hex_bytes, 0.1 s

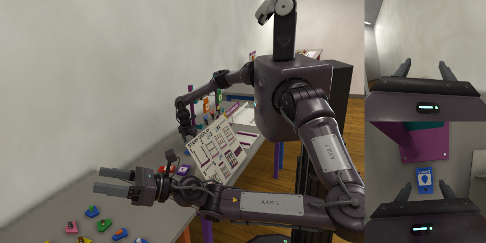R -30 735 1390, 11 98 16, 82 0 -57, 73. L -222 318 461, -92 -37 -12, -20 17 97, 74. Base. Camera 800, -4 39 92, 99 11 0

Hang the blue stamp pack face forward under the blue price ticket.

7FA7FA886800800800550800800800800800800542800800800
